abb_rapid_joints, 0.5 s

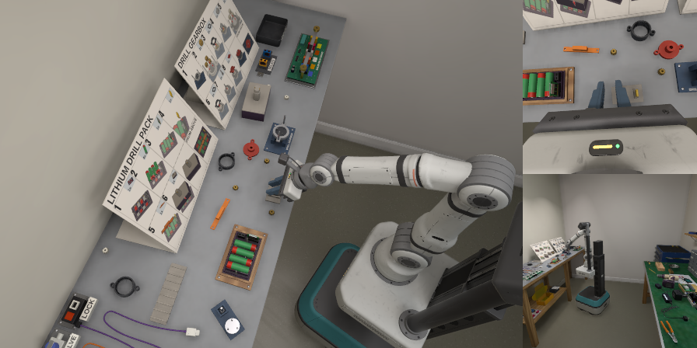R joints -11 -5 132 20 18 -26, 500 112 101, 56 22 -80, 35 -94 -1, 20. Torso joints 358. Camera 248 608 1187, 25 -42 -88, -81 -58 5
MoveAbsJ [-11.4,-5.1,131.8,19.9,17.7,-26.0], vmax, fine, tool0;
g_MoveTo 19.6;
Set_torso [357.7];

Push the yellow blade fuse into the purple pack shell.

MoveAbsJ [-0.1,-1.5,133.4,46.3,17.7,-61.7], vmax, fine, tool0;
